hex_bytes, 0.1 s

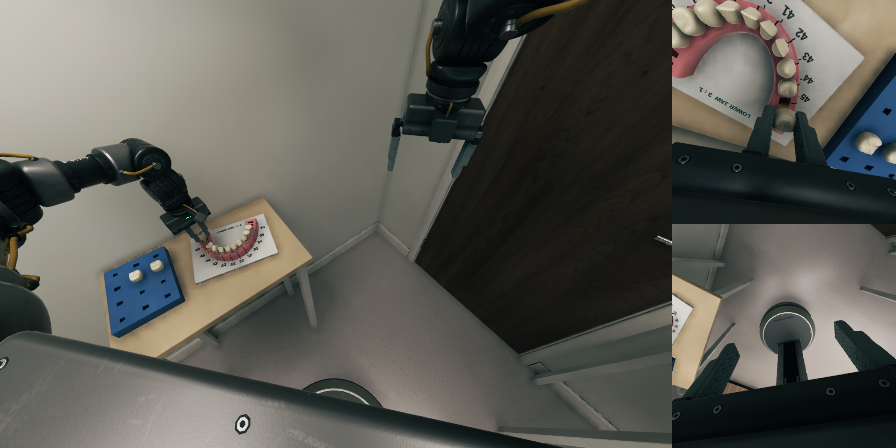R 166 278 371, 0 100 0, 98 0 -18, 110. L -429 604 452, 0 100 1, -68 1 -73, 23. Base. Camera 700, 0 77 64, 100 0 0

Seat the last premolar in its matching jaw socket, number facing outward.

800800800800800800000800800800800800800D06800800800
